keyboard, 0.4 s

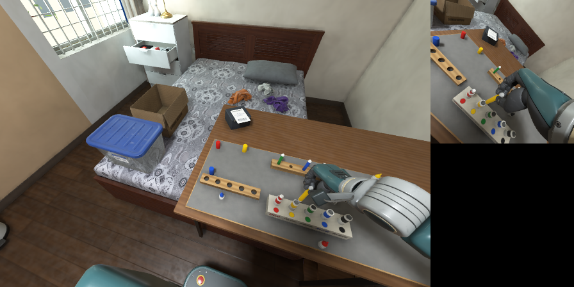R 285 457 220, 1 100 7, 3 -8 100, 3, tips 16 37 123, 24 54 125, 6 56 125, -10 43 56, -22 42 51. Base. Camera 1446, 0 75 66, 100 0 0

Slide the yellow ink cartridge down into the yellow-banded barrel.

> a3 f15 s1 i1 x3
